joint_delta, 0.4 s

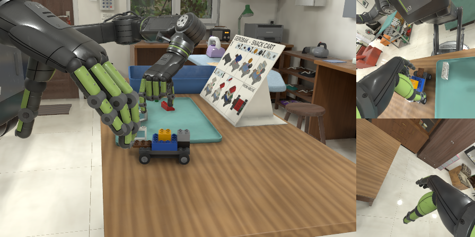R joints 139 88 -106 112 89 -86 24, 402 -423 1047, 1 0 -100, 100 0 1, 96, tips 15 -12 123, 21 106 124, 4 106 125, -13 107 122, -28 104 102. L joints 96 34 -90 83 131 -90 -85, 439 108 926, 1 -1 -100, 70 71 0, 51, tips 15 -2 124, 15 -92 126, 6 -43 74, -10 -40 66, -21 -39 60. Torso joints 311. Base. Camera 528 -783 1180, -4 95 -31, 100 4 2

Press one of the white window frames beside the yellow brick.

R502497502497502497500500t500500500 L481505494565476373301500t500500500i500500500m500500500r500500500l500500500 T497 B500500500
